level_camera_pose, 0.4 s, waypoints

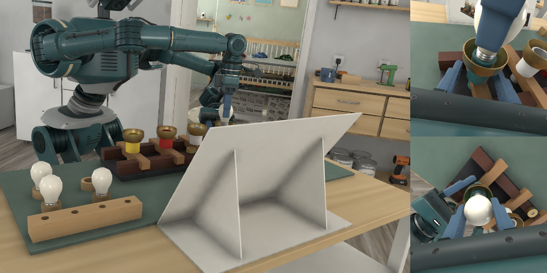R 93 288 1198, 0 100 0, 1 0 -100, 43. L 93 369 1202, 23 38 -89, -97 0 -25, 56. Base. Camera 444, 3 30 95, 100 -10 0
R523572550500600500501500400043 L523592551523538411403500475056 B500500500

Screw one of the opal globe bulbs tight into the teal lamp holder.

R523573550500600500462500407033 L523592551523538411403500475030
